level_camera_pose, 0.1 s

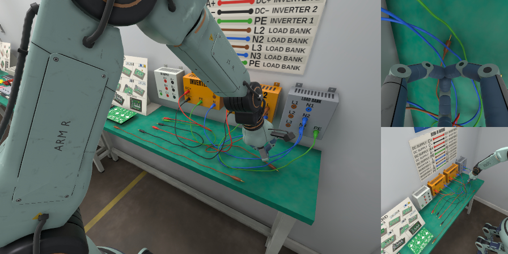R 224 431 440, 43 89 15, -84 45 -29, 0, tips 0 -7 133, 7 3 133, -6 4 132. Camera 519, -4 58 81, 100 6 0
R556608360543589515416545471000t500500500i500500500m500500500

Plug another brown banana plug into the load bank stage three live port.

R556609360544589514416546472000t500503498i496497497m503499498
